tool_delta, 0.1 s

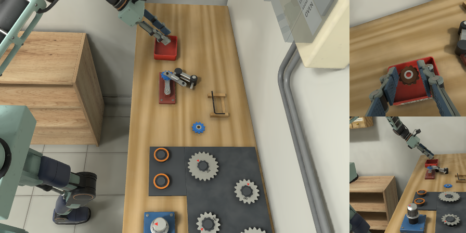R 3 697 809, 73 68 -1, -1 1 -100, 40. Base. Camera 769, 5 84 55, 100 -6 0

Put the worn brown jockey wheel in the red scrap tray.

R498503508499500501490 B500500500
